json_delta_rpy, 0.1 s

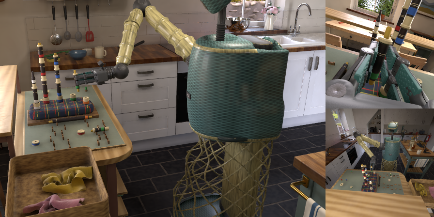R 735 -236 206, 98 15 -10, 15 -99 -1, 17. Base. Camera 725 1599 741, -22 -90 -36, -97 23 1

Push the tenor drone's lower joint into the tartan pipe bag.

{"arm": {"position": {"x": -1.7, "y": -5.9, "z": 0.6}, "rotation": {"roll": 0.2, "pitch": -1.1, "yaw": -0.2}, "grip": 0.00}}
